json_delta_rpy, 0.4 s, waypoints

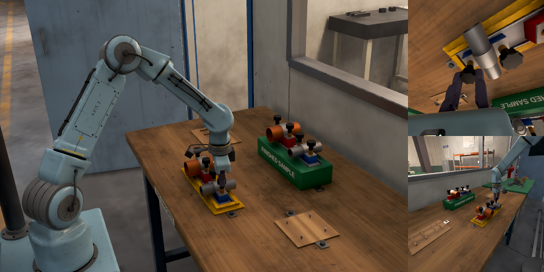R 543 84 87, 0 0 -100, 28 96 0, 24. Base. Camera 99 -1048 774, 30 86 -41, 93 -35 -6

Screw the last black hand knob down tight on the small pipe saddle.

{"arm": {"position": {"x": 7.2, "y": -6.9, "z": 0.9}, "rotation": {"roll": 0.5, "pitch": -0.4, "yaw": -50.7}, "grip": 0.20}}
